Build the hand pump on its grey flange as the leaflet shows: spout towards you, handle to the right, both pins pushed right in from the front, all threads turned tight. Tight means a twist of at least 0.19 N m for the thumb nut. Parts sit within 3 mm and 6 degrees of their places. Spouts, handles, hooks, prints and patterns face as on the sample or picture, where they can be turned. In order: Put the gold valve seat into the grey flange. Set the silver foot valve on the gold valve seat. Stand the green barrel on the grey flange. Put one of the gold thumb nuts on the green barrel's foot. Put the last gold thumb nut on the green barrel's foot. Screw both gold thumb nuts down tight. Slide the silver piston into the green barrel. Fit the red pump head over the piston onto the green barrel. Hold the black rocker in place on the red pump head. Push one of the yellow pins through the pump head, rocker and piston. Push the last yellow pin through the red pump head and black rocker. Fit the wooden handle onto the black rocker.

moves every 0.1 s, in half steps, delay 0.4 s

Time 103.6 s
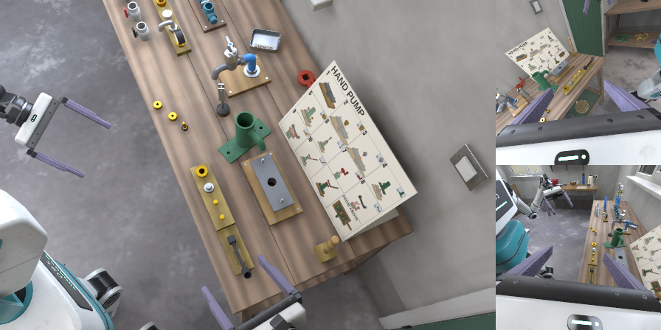C568 R496760292450547572586516549128e494769191 L412776372581551470458514410128e317798361

hold
B500500505
B501500517
B502500534
R500500503 L498500501 B503500549
B504500559
R498500501 L498500501 B505500565
B505500567
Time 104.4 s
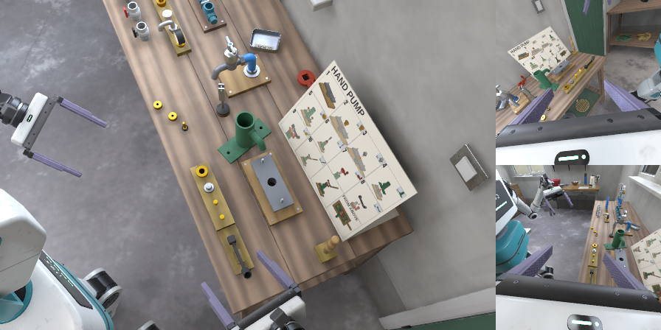C568 R495760298446547570583516554128e498769198 L406776373582551474463514408128e313798358

B504501564
B503501556
B503500544
B502500529
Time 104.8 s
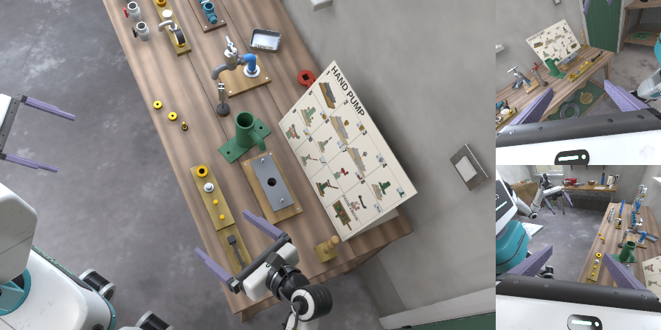C568 R488760321433547558571516569128e511769223 L386776378586551491481514403128e298798344

B501500513
R502500499 L502500499 B507500502
B520500498
B534500499
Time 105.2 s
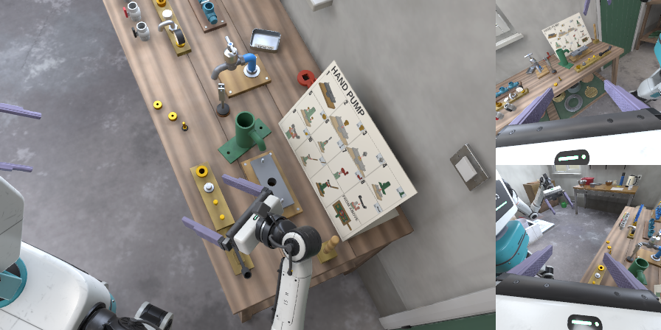C568 R480760336426547548561516578128e516769242 L371776378586551503495514401128e288798332

B546500500
R501500502 B555500500
B559500500
B558500500
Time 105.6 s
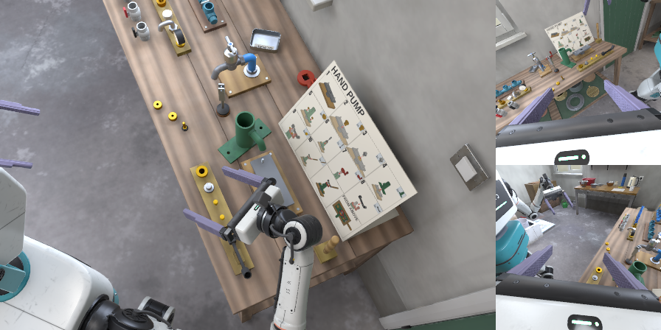C568 R483760343426547548561516578128e519769250 L374776385586551503495514401128e291798339

B552500500
B543500500
B530500500
B516500500
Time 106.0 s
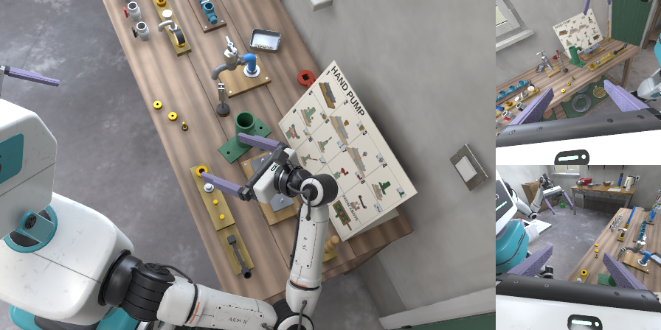C568 R493760367426547548561516578128e529769273 L384777409586551503495514401128e301798362

B504500496
B499500487
B498500475
L503502500 B500500462
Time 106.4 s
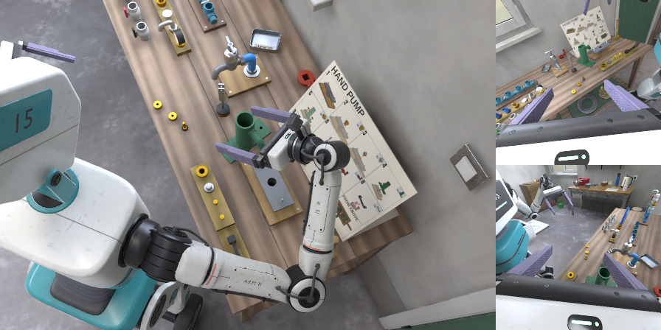C568 R499760380426547548560516578128e535769286 L390777422586551503495514401128e307798376

B501500451
R502500499 L503500500 B501500441
B500500434
R500500497 B500500429
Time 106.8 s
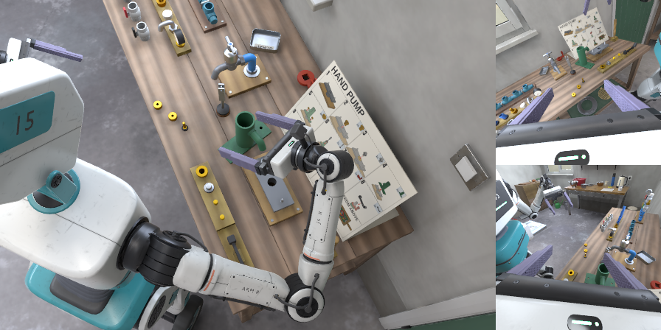C568 R503760372430547553566516573128e533769276 L398777422586551497488514402128e312798382

B500500426
B500500426
B500500429
B500500433
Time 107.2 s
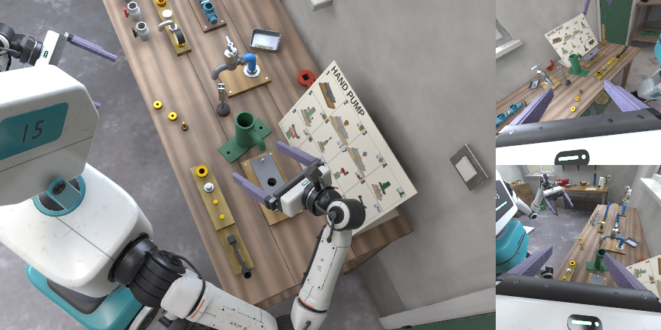C568 R513760351441547566579516559128e523769251 L420777421584551480469514406128e327798399

B500500440
B500500449
B500500460
R500500503 B500500473
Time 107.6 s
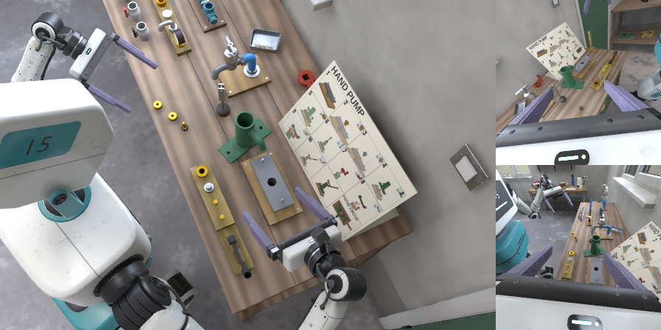C568 R519760326457547577590516540128e507769226 L443777415577551462449514415128e348798414

L498500501 B500500486
R500500503
L498500501
hold
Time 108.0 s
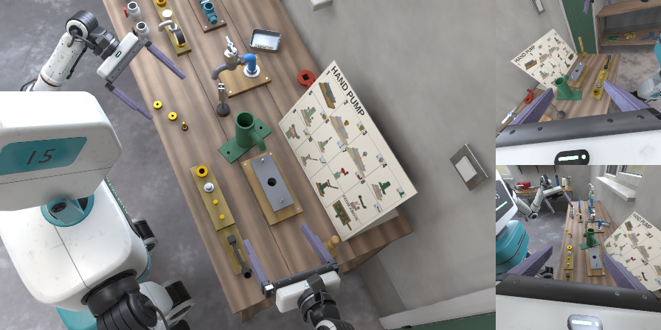C568 R520760311468547582595516528128e495769214 L456777409572551452439514422128e362798420

hold
hold
R500504500 L500504500
R500516500e500518500 L500518500e500516500
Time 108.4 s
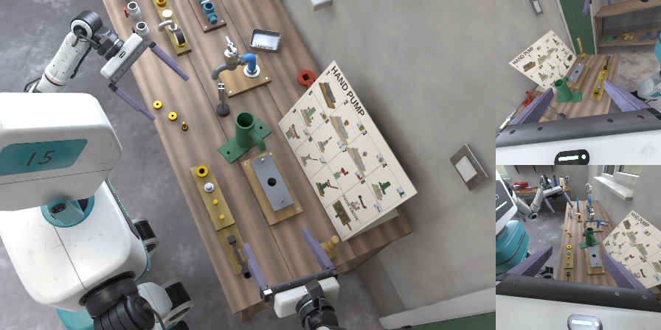C568 R520760311468547582595516528128e494769214 L456777409572551452438514423128e362798420

R500534500e500534500 L500534500e500534500
R500546500e499544498 L500546500e499544498
R500552500e497548500 L500552500e498546494
R500548500e497546500 L500548500e499544496
R500540500e500540500 L500540500e500540500
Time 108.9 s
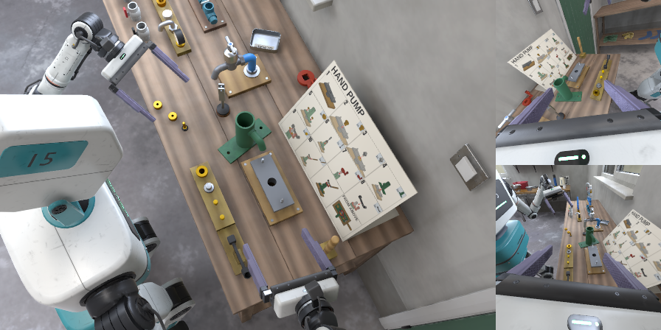C568 R520764311468547582595516528128e494773214 L456781408571551452438514423128e362802420

R500534500e503536500 L500532500e502536506
R500522500e506528501 L500522500e504530512
R500508500
hold
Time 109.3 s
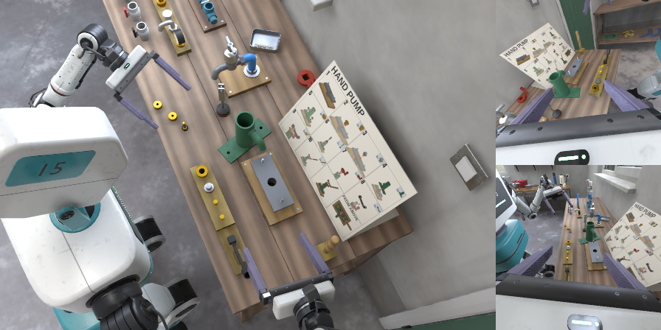C568 R520774311468547582595516528128e494783213 L456791408572551452438514423128e362812419

hold
hold
hold
L506512488500502503460
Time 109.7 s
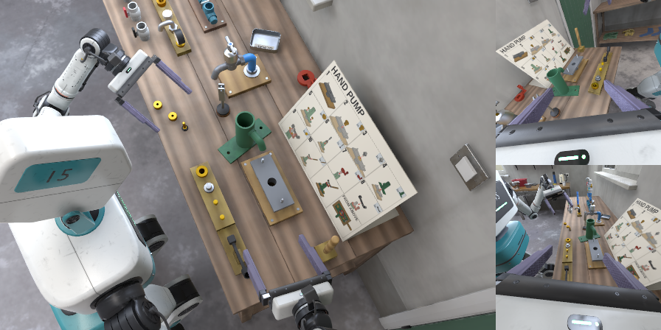C568 R520777311468547582595516528128e495786213 L456794408572551452438514423128e362815420

L513526475499504506460
L522544460500506510460
L528556448501508512460
L531562439501508514461
L533566437501508514500
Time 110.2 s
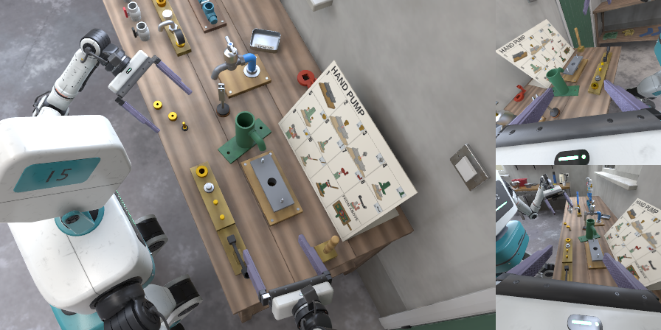C568 R520777311468547582595516528128e494787213 L457796407570552451437513423128e362816420

L533566437501510514500e534514495
L531564441501510514500e540518490
L526562452501506512500
L522556466500502507500
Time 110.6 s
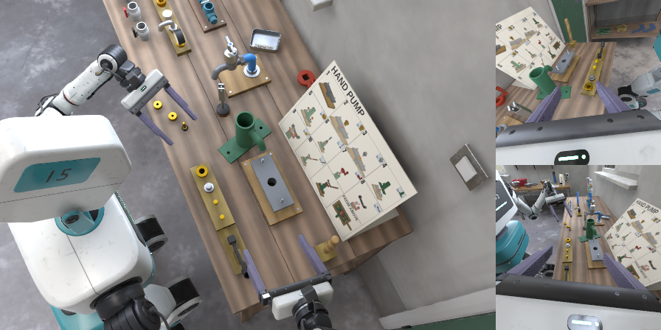C568 R520777311468547582595516528128e494787213 L464808395562558447432507427088e366817419

L514542479
L509528488500500500500
L504516495
hold
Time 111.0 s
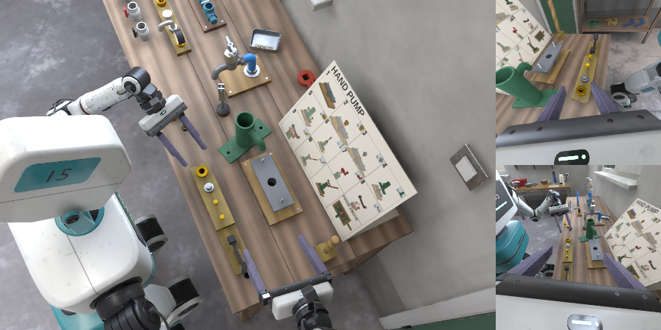C568 R520777311468547582595516528128e494787213 L470822383553564444427500432063e372821416

hold
hold
hold
hold
